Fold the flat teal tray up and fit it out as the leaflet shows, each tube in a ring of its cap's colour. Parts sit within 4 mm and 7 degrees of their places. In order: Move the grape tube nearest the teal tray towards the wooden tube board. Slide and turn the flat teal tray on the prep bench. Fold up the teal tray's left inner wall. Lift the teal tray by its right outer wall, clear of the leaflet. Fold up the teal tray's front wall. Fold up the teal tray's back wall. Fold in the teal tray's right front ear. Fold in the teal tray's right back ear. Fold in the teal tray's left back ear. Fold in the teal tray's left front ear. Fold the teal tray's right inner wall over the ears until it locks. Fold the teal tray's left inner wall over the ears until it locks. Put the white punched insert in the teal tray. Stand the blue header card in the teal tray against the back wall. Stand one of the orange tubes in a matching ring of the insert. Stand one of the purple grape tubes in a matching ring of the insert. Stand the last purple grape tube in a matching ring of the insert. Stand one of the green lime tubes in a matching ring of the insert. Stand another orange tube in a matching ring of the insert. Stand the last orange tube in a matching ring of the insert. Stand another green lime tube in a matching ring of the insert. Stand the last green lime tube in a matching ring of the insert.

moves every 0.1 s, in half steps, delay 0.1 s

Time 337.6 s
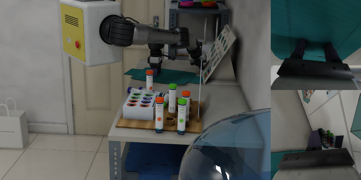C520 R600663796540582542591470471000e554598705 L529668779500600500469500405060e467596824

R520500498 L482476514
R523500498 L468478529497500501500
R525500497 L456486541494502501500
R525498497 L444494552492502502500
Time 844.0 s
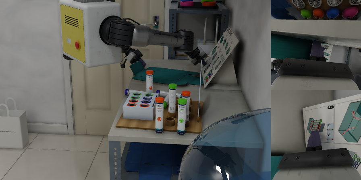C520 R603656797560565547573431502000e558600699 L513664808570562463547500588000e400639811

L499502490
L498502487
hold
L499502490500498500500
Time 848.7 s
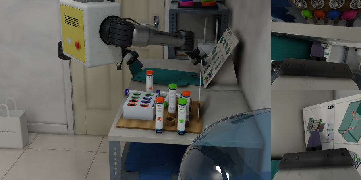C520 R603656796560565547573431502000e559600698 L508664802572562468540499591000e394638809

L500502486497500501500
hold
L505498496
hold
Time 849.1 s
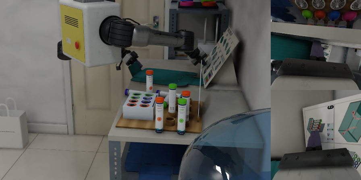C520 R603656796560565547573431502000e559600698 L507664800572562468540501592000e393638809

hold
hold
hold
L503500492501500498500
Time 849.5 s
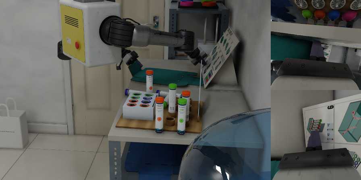C520 R603656796560565547573431502000e559600698 L507664800572562468540501592000e393638809

R526506488
L503500492500500500500
L502500489
R526504485 L500502488500500500500
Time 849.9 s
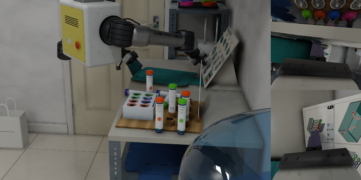C520 R603656796560565547573431502000e559600697 L507664800572562469539500592000e393638809

L500502488
L498502487500500500500
L500502486
L500502486500500500500
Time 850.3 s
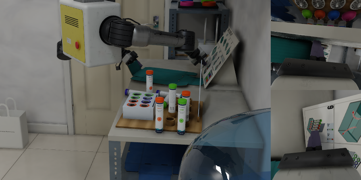C520 R603655795560565547573431502000e560600697 L506664799573562469539500592000e392638808

L503500492
L503500495500498500500
L503500492
L502500489
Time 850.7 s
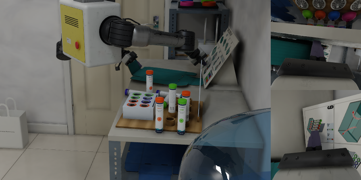C520 R603656795560565547573431502000e560600697 L506664799573562471537500593000e391638808

L500502488500500500500
L498502487
L498502487
L500502486500500500500
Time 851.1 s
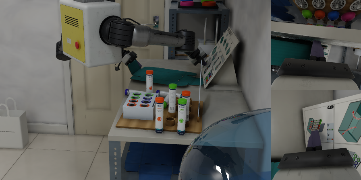C520 R603656795560565547573431502000e560600697 L506664798573562471536500593000e391638808

L500502486
L503500492501500498500
hold
L502500497
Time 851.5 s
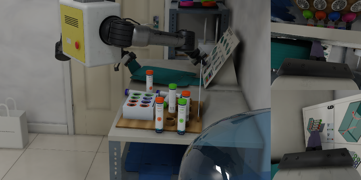C520 R603655795560565547573431502000e560600697 L505664796573562471536500593000e390639807

L503500495500498500500
L503498495
L503498495
hold
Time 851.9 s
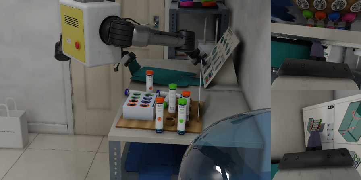C520 R603655795560565547573431502000e560600697 L504664796574562472535500594000e389639806

hold
hold
hold
L507500497
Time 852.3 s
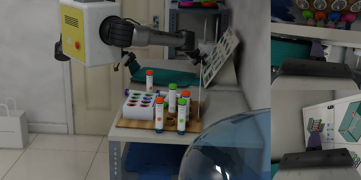C520 R603655795560565547573431502000e560600697 L504664795574562472535500594000e389639806

L508498495
L509498496
hold
hold
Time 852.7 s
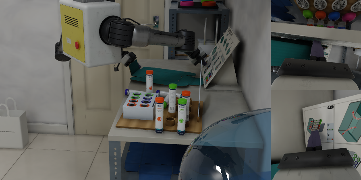C520 R603655795560565547573431502000e560600697 L505664795574562472535500594000e390639806

hold
hold
hold
hold
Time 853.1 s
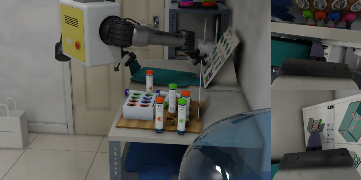C520 R603655795560565547573431502000e560600697 L505664795574562472535500594000e390639806

hold
hold
hold
hold
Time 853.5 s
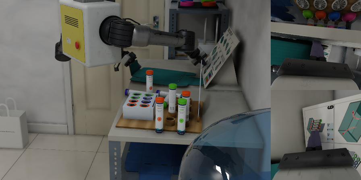C520 R603655795560565547573431502000e560600697 L505664795574562472535500594000e390639806

hold
L503500495
R525506490 L504500493500498500500
R526506488 L505500491
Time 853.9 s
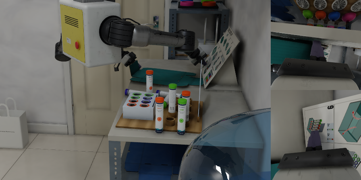C520 R603655795560565547572431502000e560600697 L505664795574562473535500594000e390640806

L504498490
R525508487 L504500490
R526508485 L504500490498498499500
L504500490
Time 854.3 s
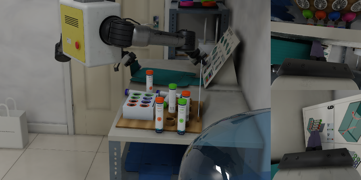C520 R603655795560565547572431502000e560600696 L505664794574562473534500594000e390640805

L502502489500498500500
L502500489
L505500489
L504500490
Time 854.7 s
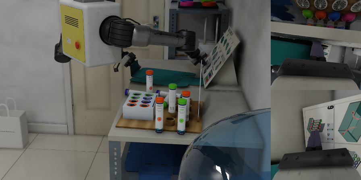C520 R603655795560564548572431502000e560600696 L505664793575562475532500595000e389641804

R526508485 L502500489500498500500
L502500489
L505500489
L502500489
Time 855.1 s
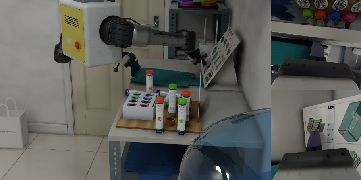C520 R603655795560564548572431502000e560600696 L505664792575562476531499595000e389642803

L502500489498498499500e498512487
Re500498500 L505502489e499520478
L503502488e501518479
L504500490e500510488
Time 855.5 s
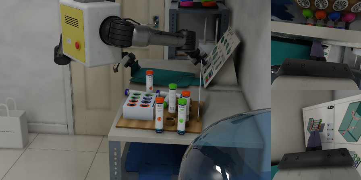C520 R603655795560564548572431502000e560599696 L504664791575561476530500595000e389645800

hold
hold
hold
L504500493
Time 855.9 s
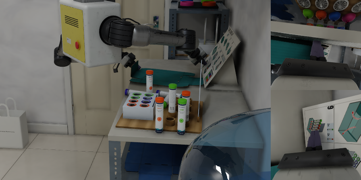C520 R603655795560564548572431502000e560599696 L504664790575562476530500595000e389645800

hold
hold
hold
hold
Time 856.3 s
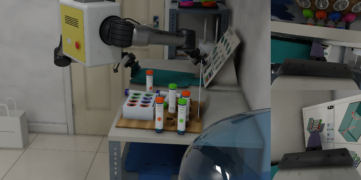C520 R603655795560564548572431502000e560599696 L504664790575561476530500595000e389646799

hold
hold
L503500492e501506491
L501500491500498500500e499514483
